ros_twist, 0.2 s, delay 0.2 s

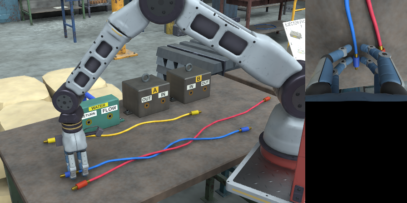R 801 303 855, 1 0 -100, -84 54 -1, 19, tips 18 -17 147, 18 17 147, -18 17 147, -18 -17 147. Camera 86 911 1490, 52 -75 -40, -82 -57 -1

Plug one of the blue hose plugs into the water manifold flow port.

twist: {linear: {x: 0.000, y: 0.000, z: 0.000}, angular: {x: 0.00, y: 0.00, z: 0.00}}
gripper: {position: 0.000}
thumb: {thumb_x: 0.000, thumb_y: 0.015, thumb_z: -0.002}
index: {index_x: 0.000, index_y: -0.017, index_z: -0.002}
middle: {middle_x: 0.000, middle_y: 0.018, middle_z: -0.004}
ring: {ring_x: 0.000, ring_y: -0.018, ring_z: -0.004}
